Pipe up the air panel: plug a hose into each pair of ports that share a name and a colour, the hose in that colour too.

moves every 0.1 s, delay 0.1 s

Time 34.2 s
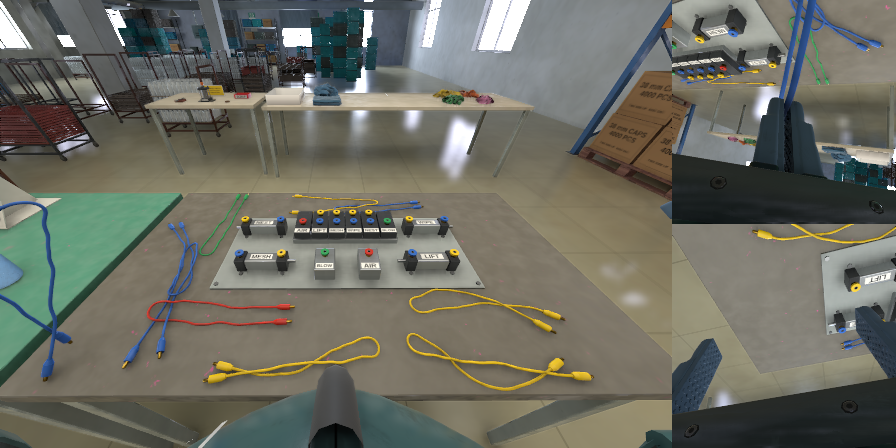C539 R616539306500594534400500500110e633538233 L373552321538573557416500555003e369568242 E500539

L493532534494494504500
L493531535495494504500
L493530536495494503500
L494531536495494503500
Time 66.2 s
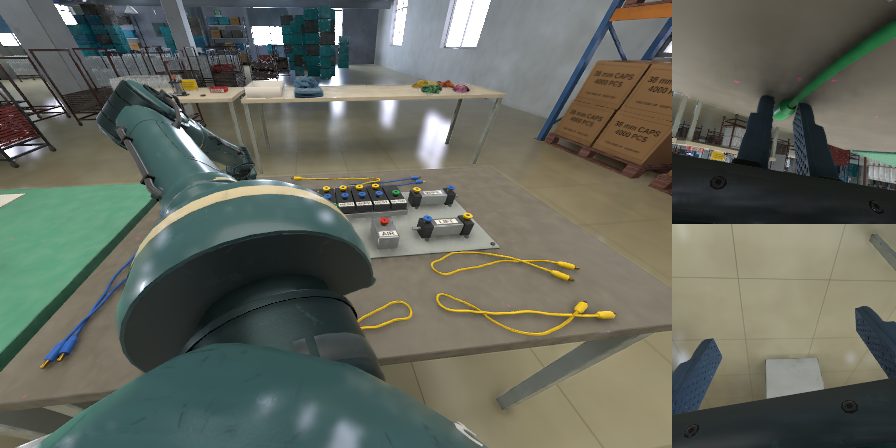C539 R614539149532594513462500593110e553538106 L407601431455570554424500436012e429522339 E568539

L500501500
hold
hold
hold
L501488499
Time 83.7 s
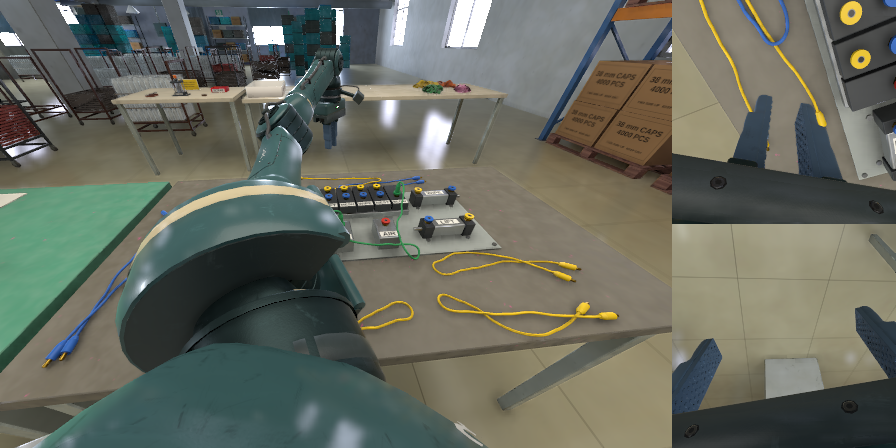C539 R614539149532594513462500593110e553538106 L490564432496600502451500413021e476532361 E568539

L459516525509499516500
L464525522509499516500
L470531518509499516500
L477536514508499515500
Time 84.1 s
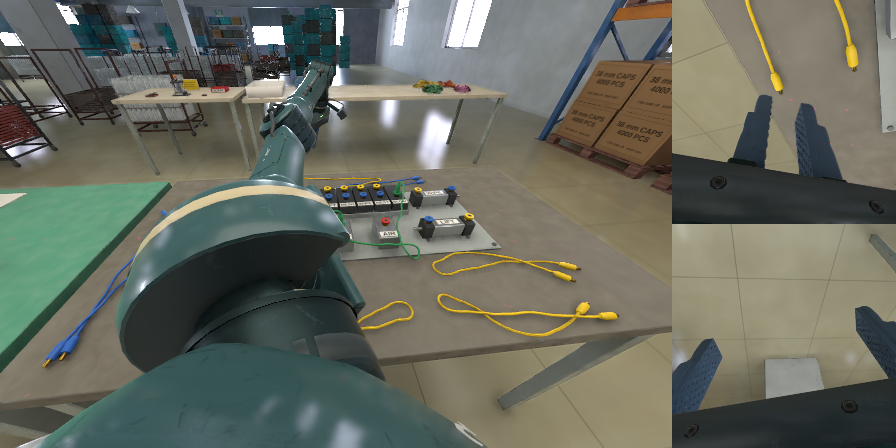C539 R614539149532594513462500593110e553538106 L474573442473595515453500412021e474536361 E568539

L484537509507499513500
L492533505506499510500
L496526502504500507500
L499515501502500503500
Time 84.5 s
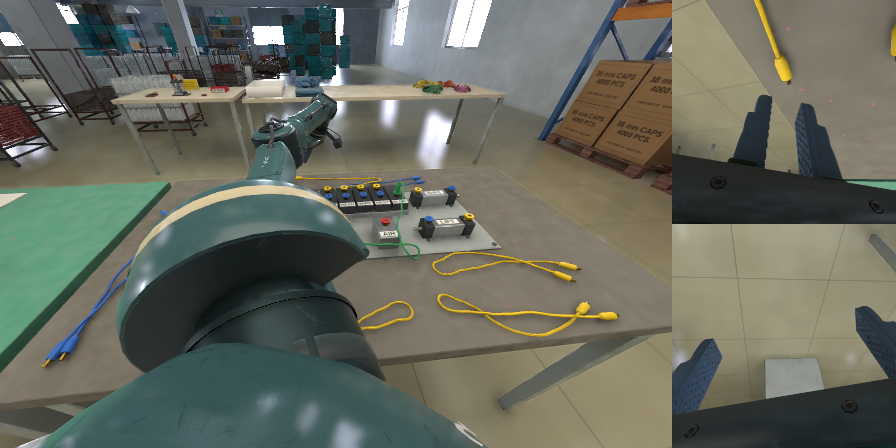C539 R614539149532594513462500593110e553538106 L468588445456587523454500411021e470542361 E568539

hold
L501500500
hold
hold
hold
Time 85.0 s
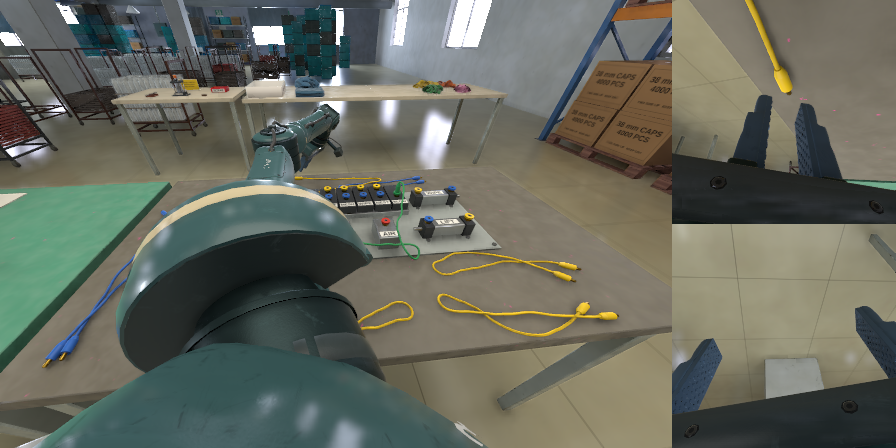C539 R614539149532594513462500593110e553538106 L468590445455586524454501411021e470542361 E568539

L498505502502500503510
L496511504503499507500
L496514506504499510500
L496514506505499511500
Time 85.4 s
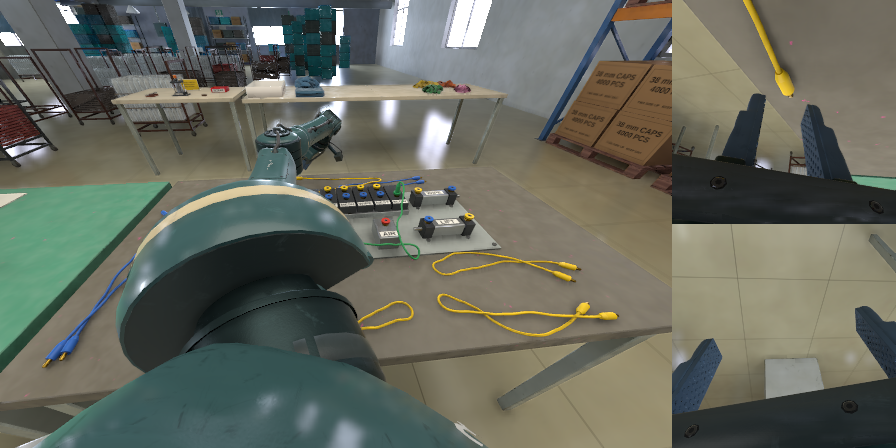C539 R614539149532594513462500593110e553538106 L467594447447580527455500411031e473544361 E568539

L495512505505499510500
L496511504505500508500
L498511502503500505500
L499511501
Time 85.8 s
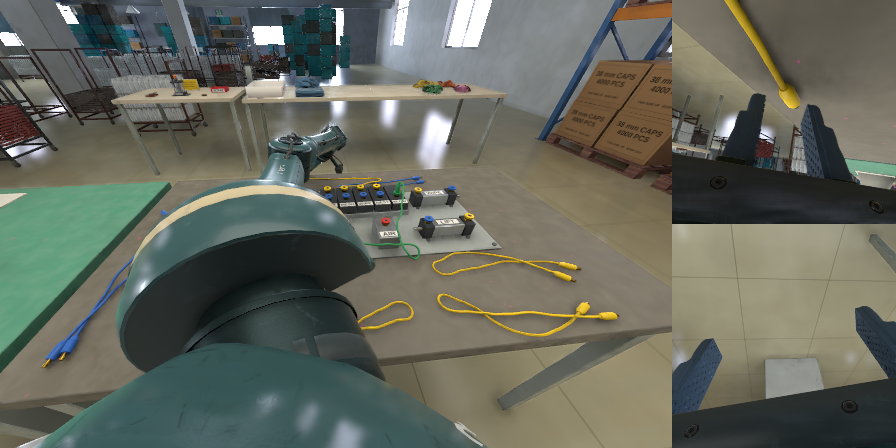C539 R614539149532594513462500593110e553538106 L465599449437571531456501410031e476548361 E568539

L497508502
L495506503
L497503501500500500500
hold
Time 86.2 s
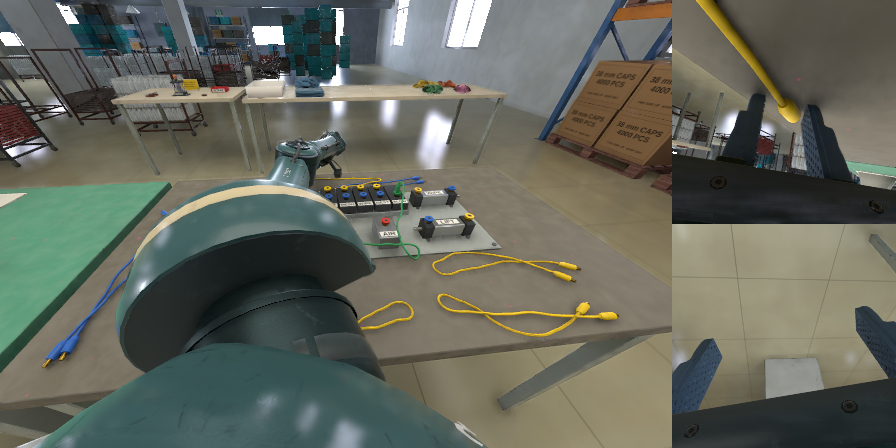C539 R614539149532594513462500593110e553538106 L464602450437571531456501410031e478549361 E568539

hold
L499501500500500500469
hold
hold
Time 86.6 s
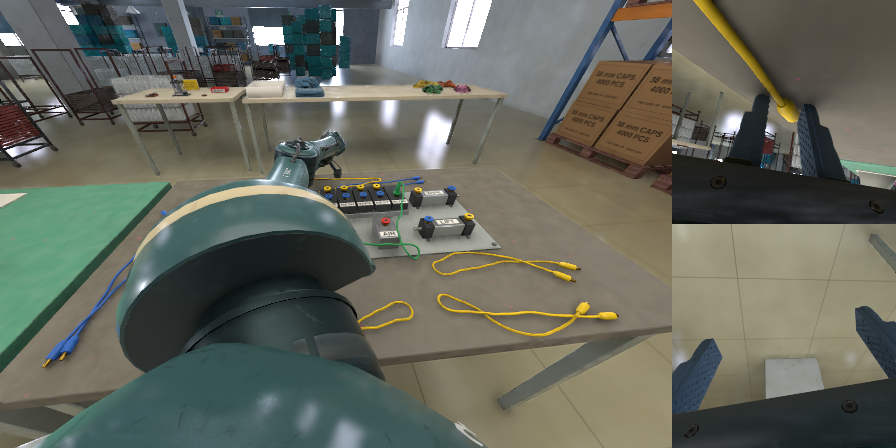C539 R614539149532594513462500593110e553538106 L464602449437571531456501410016e478549361 E568539

L500501501
hold
hold
hold
hold
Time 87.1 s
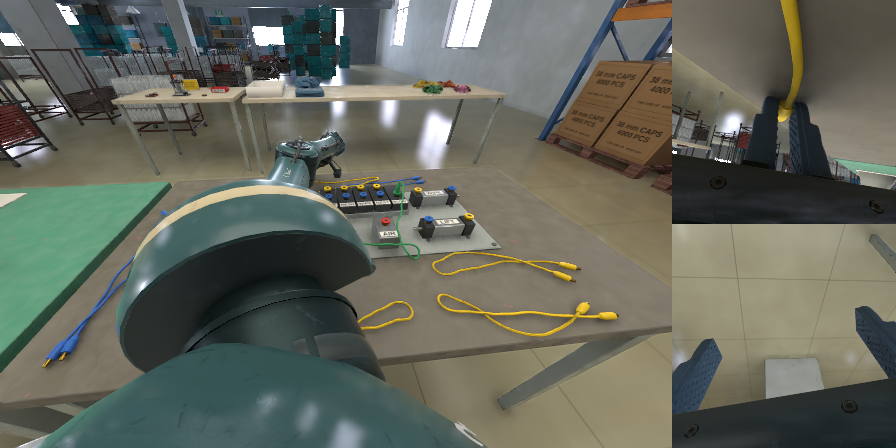C539 R614539149532594513462500593110e553538106 L463602450437571531456501410011e478549361 E568539

L501488500
L502473500e490484501
L502459498
L505453495499499499500
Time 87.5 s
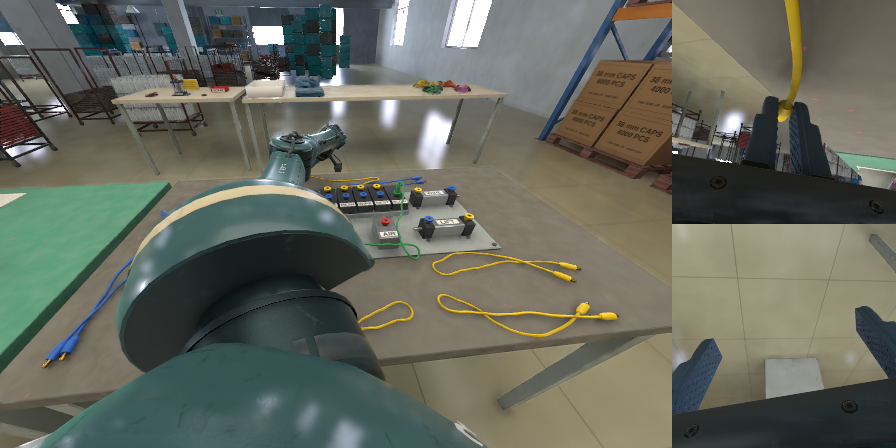C539 R614540149532594513462500593110e553538106 L464592449437571532456501410011e474544361 E568539

L509451493497498494500
L513452490495498489500
L517456486494497486500
L520462484493497485500
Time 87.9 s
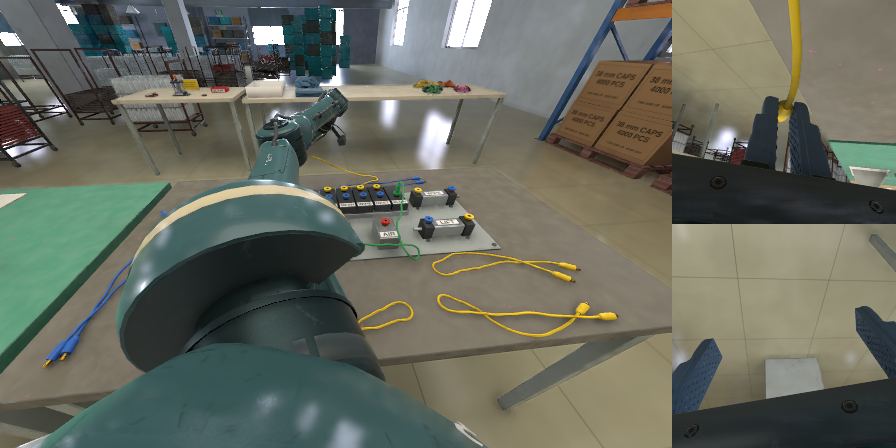C539 R614540149532594513462500593110e553538106 L470571445448582525459501409011e473537361 E568539

L524471481492497484500
L528477479492497483500
L530485478493497483500
L532492476493497483500
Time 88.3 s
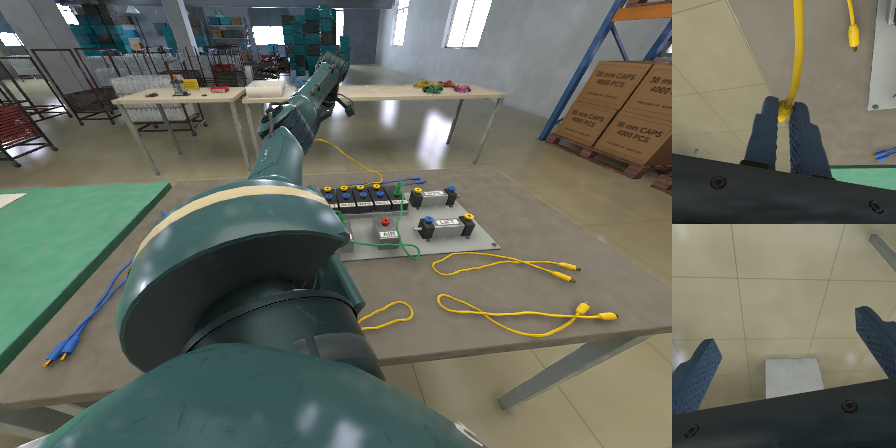C539 R614540149532594513462500593110e553538106 L481561436469594513463501407011e475533361 E568539

L532497475493496483500
L533500475494496483500
L534501474494497482500
L534501474493497482500
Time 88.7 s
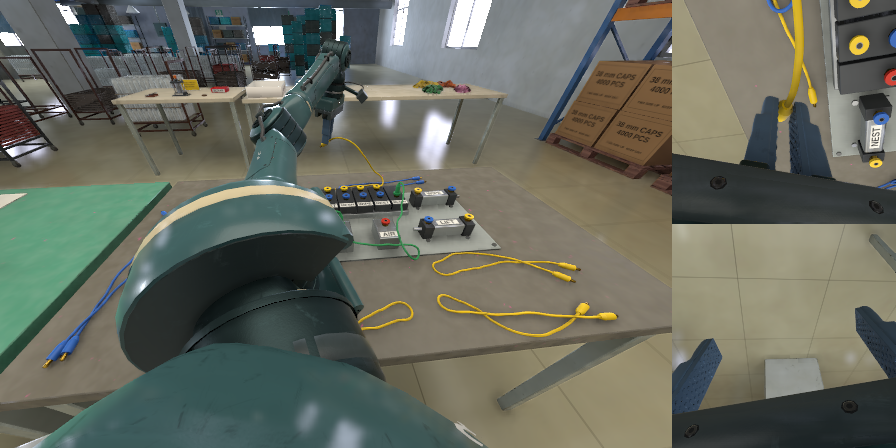C539 R614540149532594513462500593110e553538106 L496560425494600504468501405011e470535361 E568539

L534502474493497482500
L534503474494497482500
L533504475495497481500
L531505477495496481500
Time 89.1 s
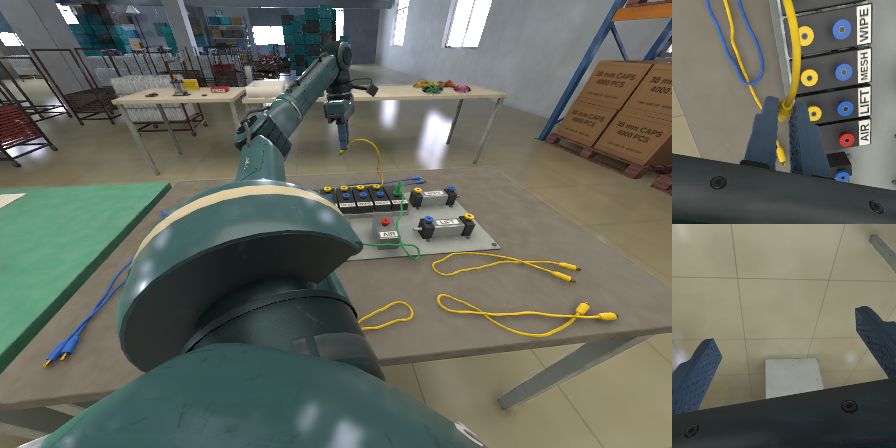C539 R614540149532594513462500593110e553538106 L510560414520598496472501404011e462537359 E568539

L529507478494496482500
L527510479494497481500
L524513482495497481500e474503490
Re502502501 L519515485495497482500e476505489
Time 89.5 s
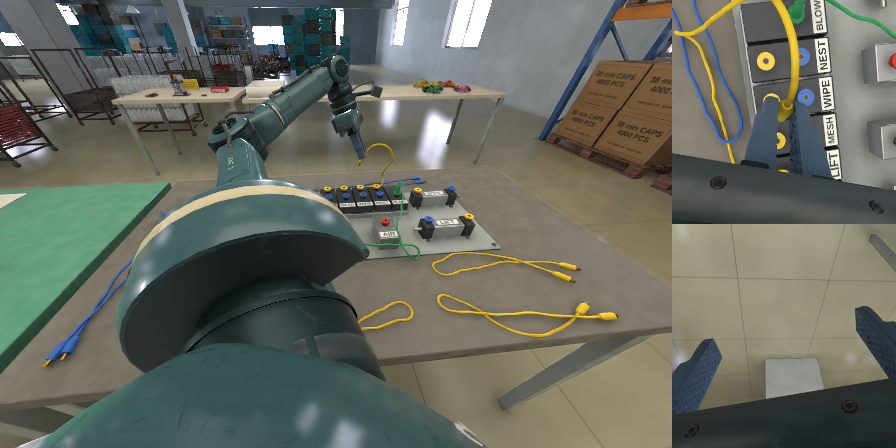C539 R614539149532594513462500593110e554538106 L521564405545588490477501403011e451537355 E568539

L516516488496497482500e477503490
L512517492496497483500e479501490
L507516495497497486500
L503514498498497490500
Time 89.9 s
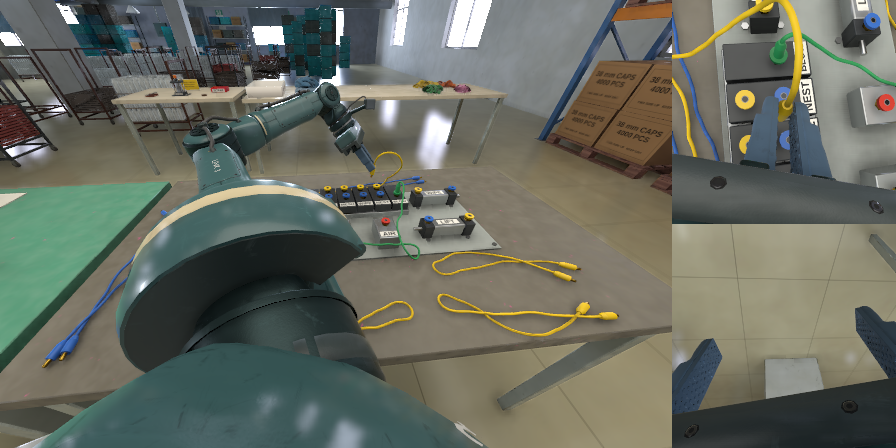C539 R614539149532594513462500593110e553538106 L527571401566574487481500402011e443539351 E568539

L501508499499499494500
hold
L500500500500500500500
hold
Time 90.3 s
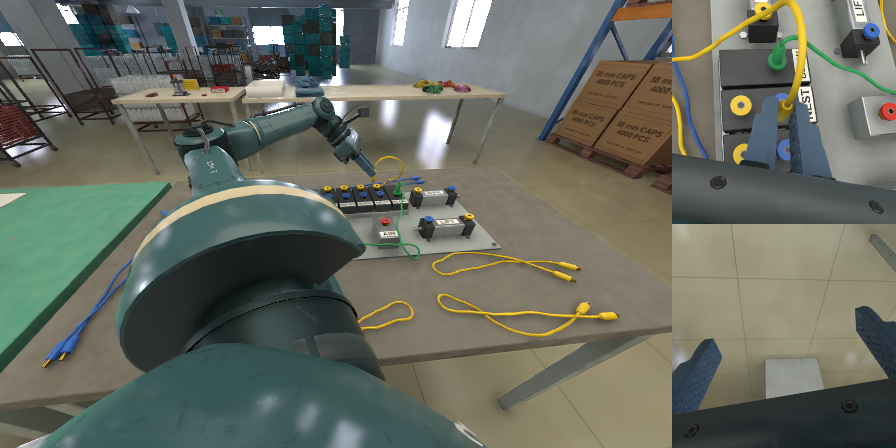C539 R614539149532594513462500593110e553538106 L527573401570571487482500402011e441539350 E568539

L501501502
L505502509
L509505516
L511509519
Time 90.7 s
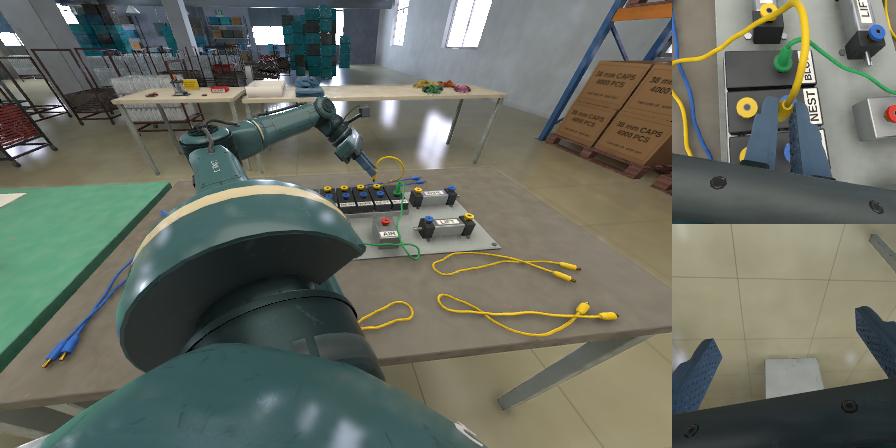C539 R614539149532594513462500593110e553538106 L529574404569571487482500402011e445539352 E568539

L510512518
L507513512
L503513506
L500509502
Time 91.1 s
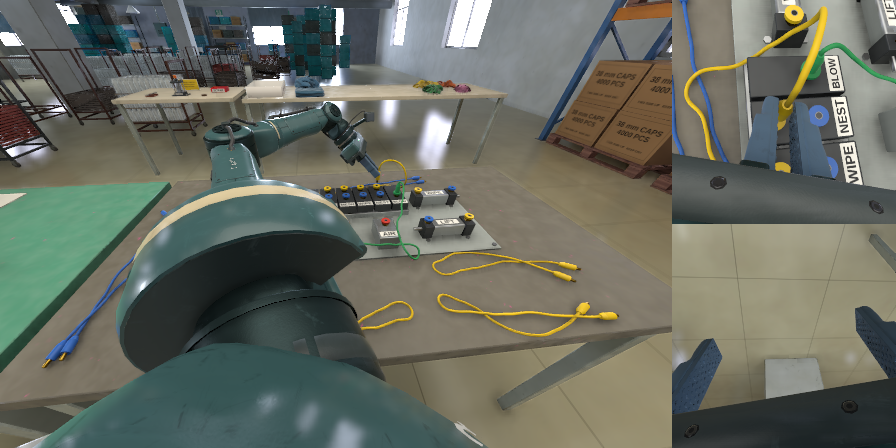C539 R614539149532594513462500593110e553538106 L532579410569571487482500402011e451539355 E568539

L500505501
L500505500
L500506500
L500509500
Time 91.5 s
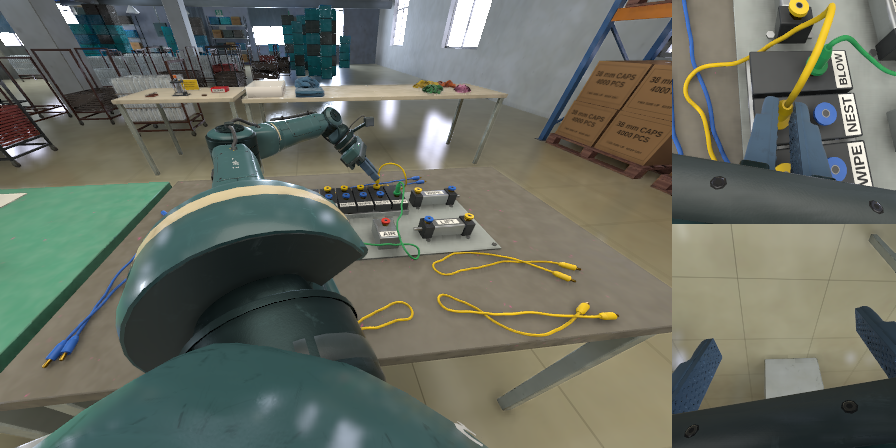C539 R614539149532594513462500593110e553538106 L532581410570570487482500402011e451539356 E568539

L499512500
L500513500
hold
hold
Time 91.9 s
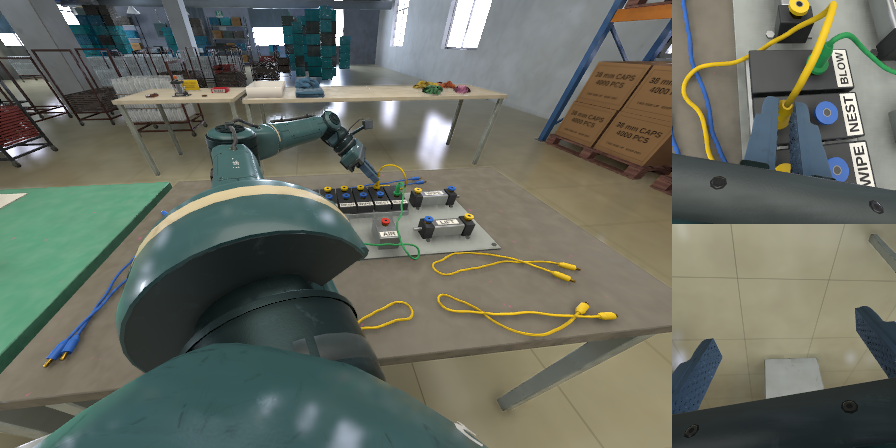C539 R614540149532594513462500593110e553538106 L532582410571569487482501402011e451539356 E568539

L501514500499500503500
L501518500499500504500
L501521500
L501523500
L501524500499501506500
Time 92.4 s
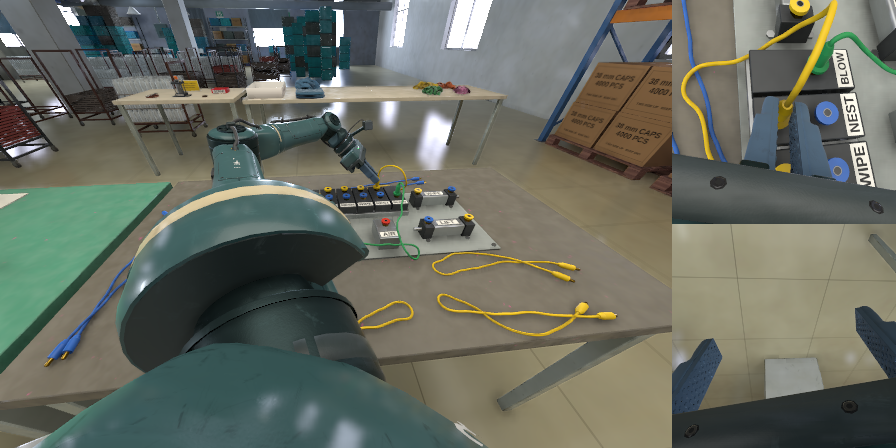C539 R614540149532594513462500593110e554538107 L533583411572569488482500402011e452540357 E568539

L501523500500501509500
L502523500500500511500
L502518500501500510500
L501512500500501505500
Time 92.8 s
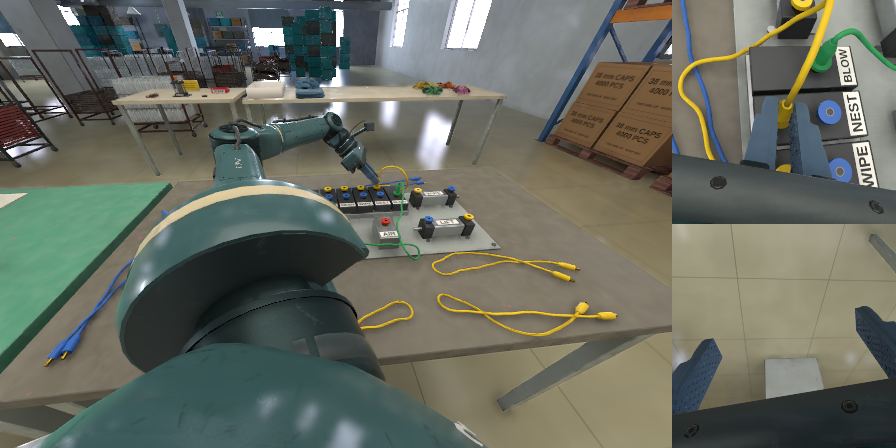C539 R614540149532594513462500593110e554538107 L533584411568573488483500402011e453540357 E568539

L501506500499501499500
L500501500499500498500
L501498499500500499500
hold
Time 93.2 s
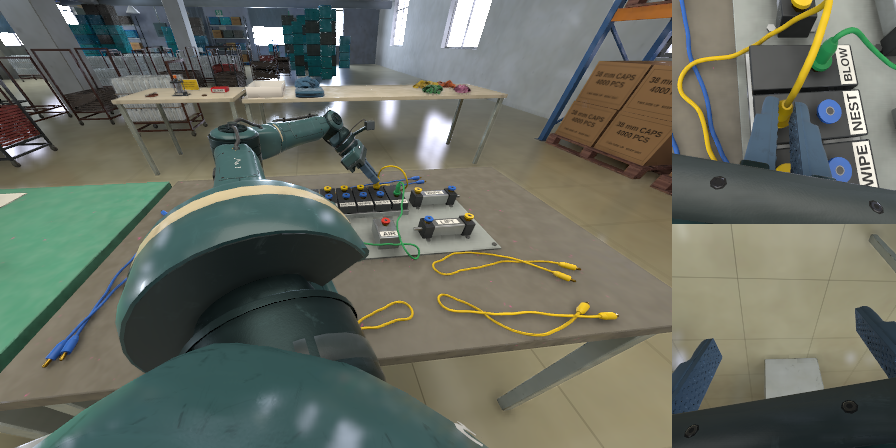C539 R614539149532594513462500593110e553538106 L532583410568572487482500402011e452539356 E568539

L501497499500500499500
hold
hold
L501499500
L501501500500500498513
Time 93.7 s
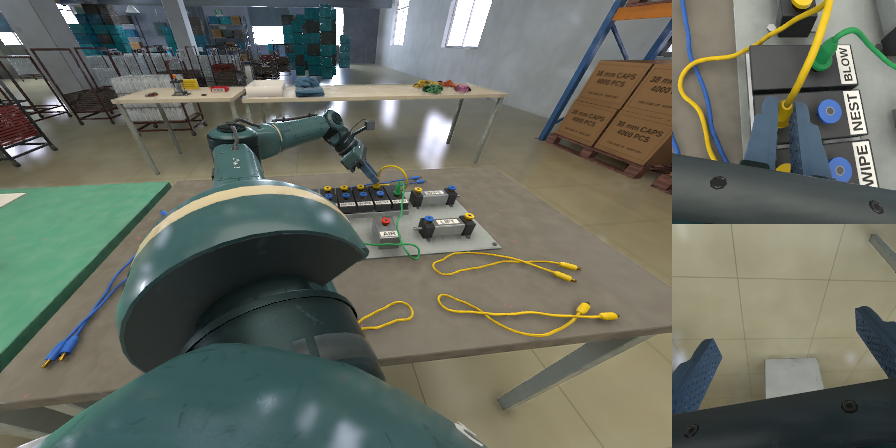C539 R614539149532594513462500593110e553538106 L533583410568572487482500402011e452539356 E568539

hold
L499502500
hold
L499500500
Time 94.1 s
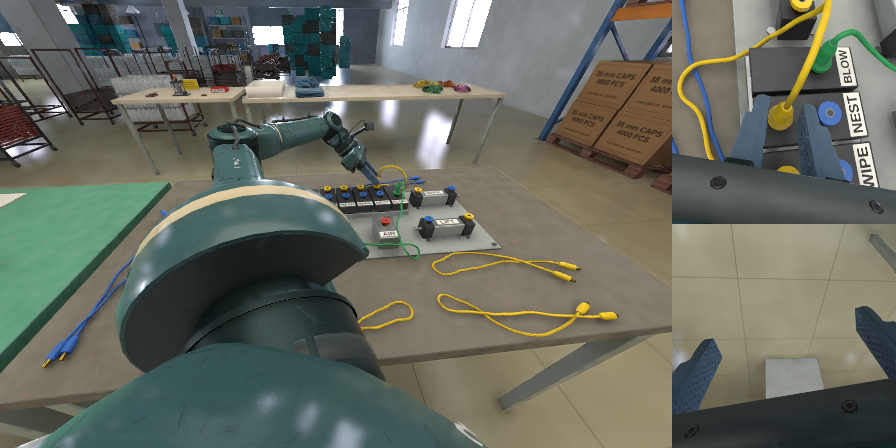C539 R614539149532594513462500593110e553538106 L533584410570571487482500402024e452539356 E568539

L497496501
L495491501
L492484502
L490478502500500501497
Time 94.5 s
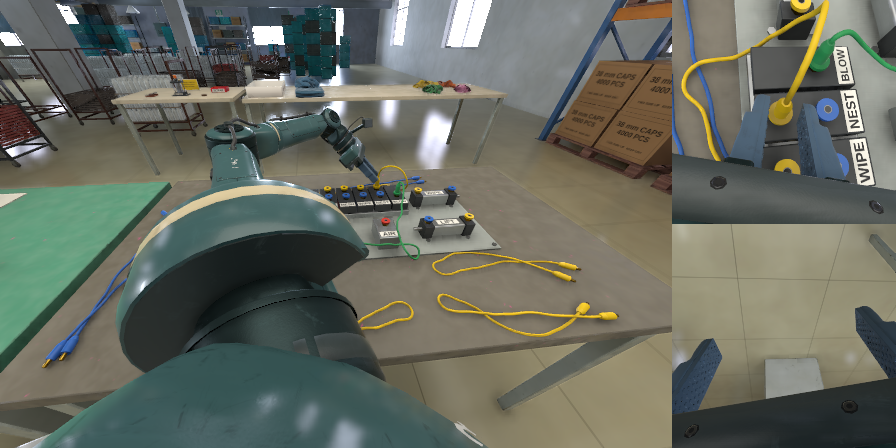C539 R614539149532594513462500593110e553538106 L531580410570571488482500402024e450539355 E568539

L488474502501500506500
L486474502502501512500
L479477503503500516500
L472481504503500517500
